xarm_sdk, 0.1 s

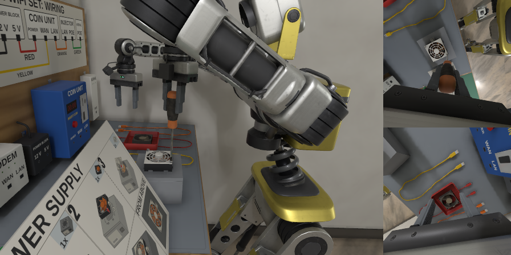R 475 -295 203, 0 0 -100, 94 -34 0, 60. L 291 -4 279, 1 2 -100, -81 58 0, 29. Base. Camera 278 616 447, -6 -94 -34, -100 4 6
right.set_servo_cartesian([474.6, -294.9, 202.6, -180.0, 0.0, 69.9])
right.set_gripper_position(460)
left.set_servo_cartesian([291.4, -3.9, 278.7, 179.9, 1.5, -125.7])
left.set_gripper_position(222)
base.move(0.0, 0.0, 0.0)

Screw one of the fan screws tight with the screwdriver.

right.set_servo_cartesian([474.7, -294.8, 202.5, -180.0, 0.0, 69.9])
left.set_servo_cartesian([292.7, -4.0, 276.7, 179.9, 1.5, -156.7])
left.set_gripper_position(1)
